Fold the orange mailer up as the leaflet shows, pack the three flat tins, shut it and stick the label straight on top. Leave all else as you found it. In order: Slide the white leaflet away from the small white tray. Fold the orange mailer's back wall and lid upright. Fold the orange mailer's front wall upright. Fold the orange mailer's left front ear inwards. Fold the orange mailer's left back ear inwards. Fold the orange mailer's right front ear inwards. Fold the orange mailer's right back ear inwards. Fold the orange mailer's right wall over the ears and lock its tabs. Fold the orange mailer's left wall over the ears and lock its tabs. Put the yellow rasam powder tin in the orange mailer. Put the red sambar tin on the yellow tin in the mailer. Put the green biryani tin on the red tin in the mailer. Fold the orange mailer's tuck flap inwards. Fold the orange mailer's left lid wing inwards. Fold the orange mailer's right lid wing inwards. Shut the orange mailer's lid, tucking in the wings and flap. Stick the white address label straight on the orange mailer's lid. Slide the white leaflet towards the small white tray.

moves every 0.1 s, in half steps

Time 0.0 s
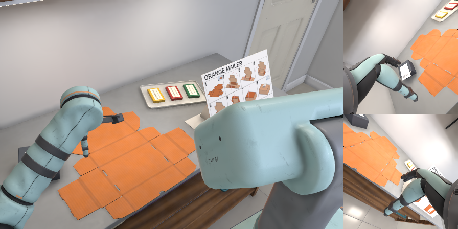C539 R558662417500600500445500584081t513490603i518589604m503590605e630656372 L456639387500600500555500416080t513510603i518411604m503411605e435635314

R499496497 L499496496
B502497501
B507488505
B513477509
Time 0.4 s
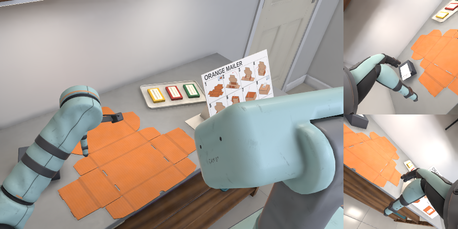C539 R558661419500600500444500583081t513490603i518589604m503590605e630656375 L456639388500600500556500417080t513510603i518411604m503411605e436635316

L507500511 B520468513
B525459517
B529453519
B531449521
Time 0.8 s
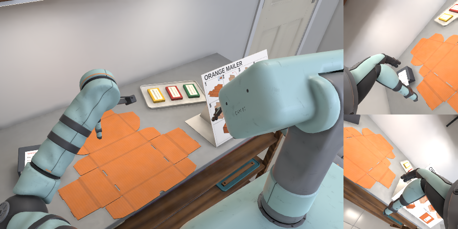C539 R561662442500600500440500580081t513490603i518589604m503590605e634656398 L461639406500600500560500420080t513510603i518411604m503411605e444635330

B532448521
B531450521
B529454519
B524460516
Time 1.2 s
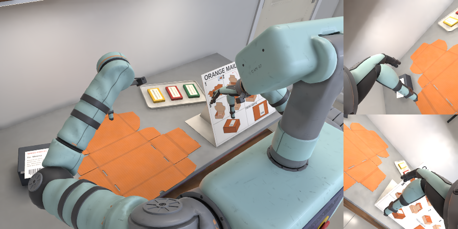C539 R563663466500600499435500576081t513490603i518589604m503590605e638656427 L464640424500600499565500424080t513510603i518411604m503411605e452635346

B519468513
B513478509
B506489504
hold
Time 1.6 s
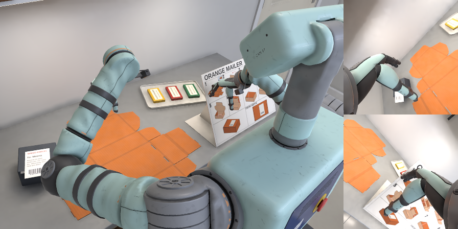C539 R563663475500600499434501575081t513490603i518589604m503590605e640656441 L466640431500600499567500425080t513510603i518411604m503411605e455635354

hold
hold
hold
hold
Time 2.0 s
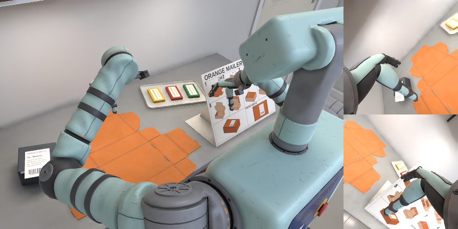C539 R562662474500600500434500575081t513490603i518589604m503590605e640656440 L465639429500600500567500425080t513510603i518411604m503411605e456635355

hold
hold
hold
hold
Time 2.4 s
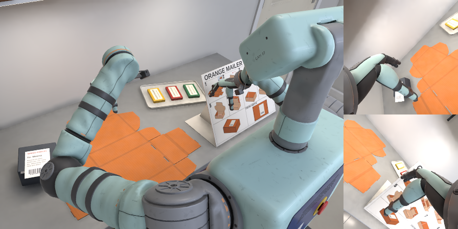C539 R563662474500600500434500575081t513490603i518589604m503590605e640656440 L465639430500600500567500425080t513510603i518411604m503411605e456635355

R496454500492500494500t500501500i500499500m500499500
R493412505484500487500t500506501i500494501m500493500
R491400513480500483500t500511501i500489501m500488500
R487406525479502480500t500515501i500486501m500488500e470370575
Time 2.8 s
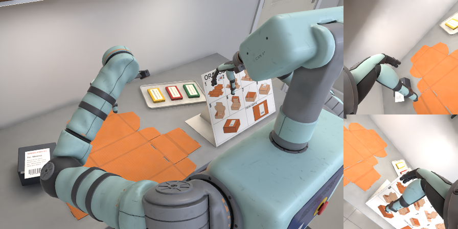C539 R561646476511599488435516574070t513498605i518580606m503581605e638636455 L465639430500600500567500425080t513510603i518411604m503411605e456635355

R476430546480502483500t500513500i500488500m500488500e448410556
R466458566481502485500t500511500i500490500m500489500e428450544
R461478579483500485500t500509500i500495500m500496500e418470536
R459490583483500485500t500502500i500499500m500499500e410478530
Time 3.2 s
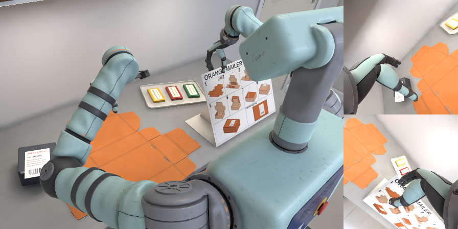C539 R554638492523593473439536570046t513511605i518569606m503570605e624621466 L465639430500600500567500425080t513510603i518411604m503411605e456635355

R458494582484502487500t500504500i500498500m500498500e402484523
R460498576489502487500t501515498i500490499m500493499e400488515
R479518545492500489500t500499500i500499500m500498500
R498540512497498494500t500496500
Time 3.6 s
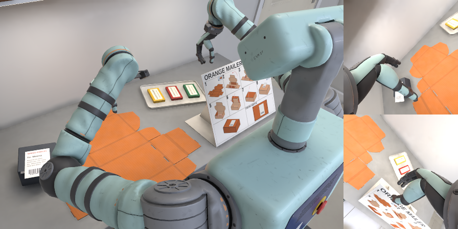C539 R548641505531587463443549566037t513517604i518565605m503567605e605618469 L465640430500600500567500425080t513510603i518411604m503411605e456635355

R511546492499500497500m500501500
R516542481
R517540480502500501500
R514538478
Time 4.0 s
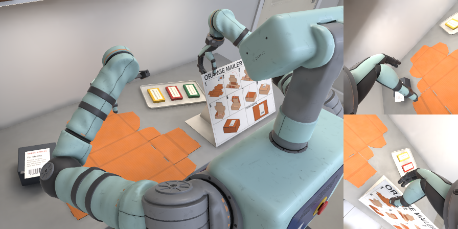C539 R551651502532587463443549566044t513511604i518568606m503567605e609625468 L466639430500600500567500425080t513510603i518411604m503411605e456635354

R513538480e517534489
R512534481e513532489
R507518486
hold
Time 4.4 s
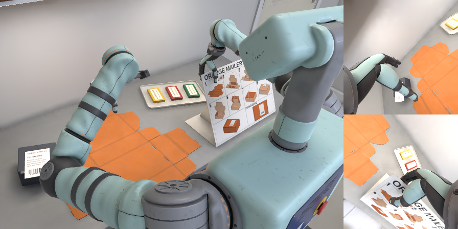C539 R553657499532587463443549566044t513511604i518568606m503567605e613631465 L465639430500600500567500425080t513510603i518411604m503411605e456635355

hold
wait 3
R500494496
hold
hold
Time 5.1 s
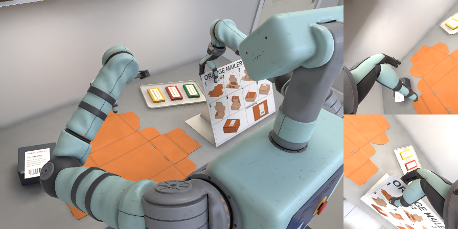C539 R553657499532587463443549566044t513511604i518568606m503567605e614630465 L465639430500600500567500425080t513510603i518411604m503411605e456635355

hold
Rt500506500i500495500m500495500
hold
Ri500495500
Rt500504500i500494500m500496500
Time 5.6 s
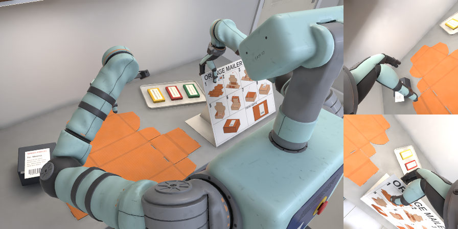C539 R553657499532587463443549566033t513517604i518563606m503563605e614630465 L465639430500600500567500425080t513510603i518411604m503411605e456635355

Rt500504500i500494500m500496500
Rt500504500i500494500m500496500
Rt500504500i500494500m500496500
Rt500504500i500494500m500496501
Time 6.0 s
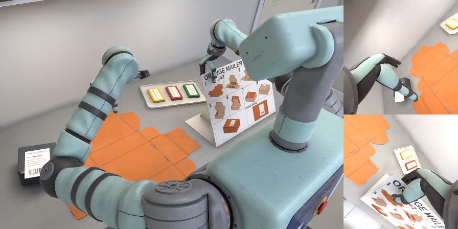C539 R553657499532587463443549566023t513521605i518555606m504558605e614630465 L465639430500600500567500425080t513510603i518411604m503411605e456635355

Rt500504500i500494500m500496501
Rt500504500i500493500m500495500
Rt500504500i500493500m500494500
Rt500505500i500493500m500494500
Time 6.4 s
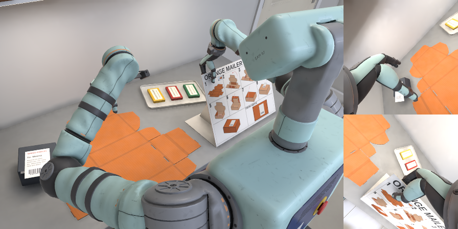C539 R553657499532587463443549566011t513526605i518547606m504551606e614630465 L465639430500600500567500425080t513510603i518411604m503411605e456635355

Rt500505500i500493499m500494500
Rt500505500i500495499m500494499
Rt499505500i500497499m500494499
Rt499505500m500495500
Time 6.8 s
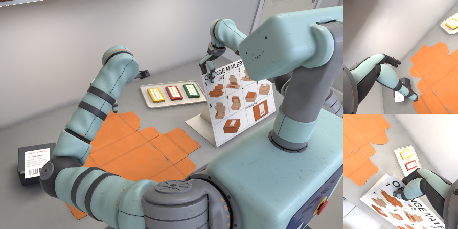C539 R553657499532587463443549566001t513530605i518543606m504544605e614630465 L465639430500600500567500425080t513510603i518411604m503411605e456635355

Rt501510497i499492497m500498499
Rt503522490i498483492m500495496
Rt505531482i497477487m501491493
Rt504530483
Rt504530483i497476487m500490495
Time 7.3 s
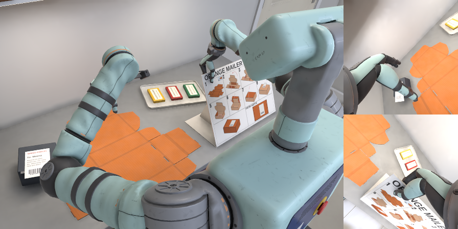C539 R553657499532587463443549566000t513533604i518542605m506543604e614630465 L465639430500600500567500425080t513510603i518411604m503411605e456635355

hold
hold
hold
R509496505
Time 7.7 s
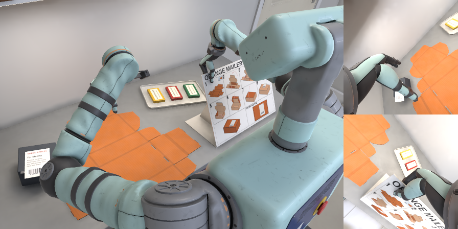C539 R553657499532587463443549566000t513532604i518541605m502542604e614630465 L465639430500600500567500425080t513510603i518411604m503411605e456635355

R520494513
R533494524
R542496533
R547496536e508504497
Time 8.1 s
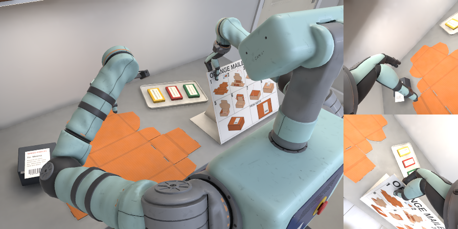C539 R560657505532587463443549566000t513532604i518541605m502542604e616630465 L465639430500600500567500425080t513510603i518411604m503411605e456635355

R549496537
R546496537
R544496536
R547496536
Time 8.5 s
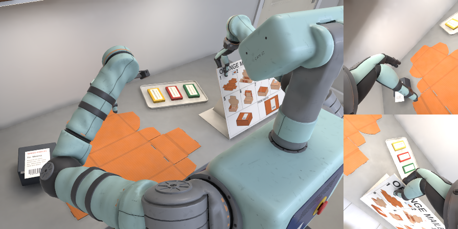C539 R570657514531587462443549566000t513532604i518541605m502542604e618629465 L465639430500600500567500425080t513510603i518411604m503411605e456635355

R547494536
R546496537
R545496535
R537494528
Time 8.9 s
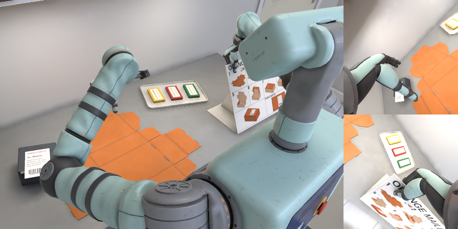C539 R581657523531587462443549566000t513532604i518542605m502542604e619627465 L465639430500600500567500425080t513510603i518411604m503411605e456635355

R527496518
R514496507
hold
R499494497
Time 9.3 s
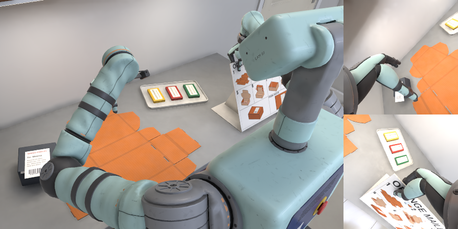C539 R585657526532587463443549566000t513532604i518541605m502542604e618626466 L465639430500600500567500425080t513510603i518411604m503411605e456635354

hold
Rt503524488i498482491m502493496
Rt501509497i499494498m501498499
Rt500499500i500501500m500501500
Rt500499500
Rt500499500i500501501m499502500
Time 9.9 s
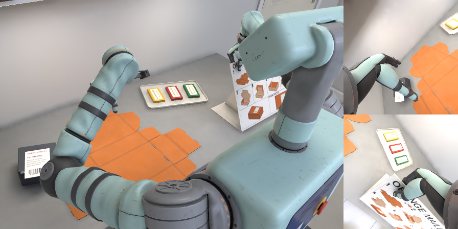C539 R585657526532587463443549566001t513530605i518543606m501543604e618626466 L465639430500600500567500425080t513510603i518411604m503411605e456635354

R500496496t500498500i500502500m499502500
Rt500495500i500509501m499506500
Rt500490500i500510499m501511501
Rt500486500i500520499m500514501
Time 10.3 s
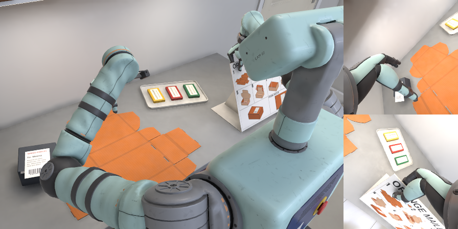C539 R585657526532587463443549566011t513525605i518549607m501550605e618626466 L465639430500600500567500425080t513510603i518411604m503411605e456635354

Rt500484500i500519499m501517501
Rt500487500i500517499m502515500
Rt500493500
hold
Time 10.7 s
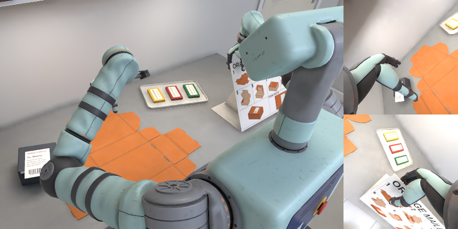C539 R585657526532587463443549566046t512510605i518569605m502568605e618626466 L465639430500600500567500425080t513510603i518411604m503411605e456635355

Ri500501500m501502500
hold
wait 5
R498492499
R491468509
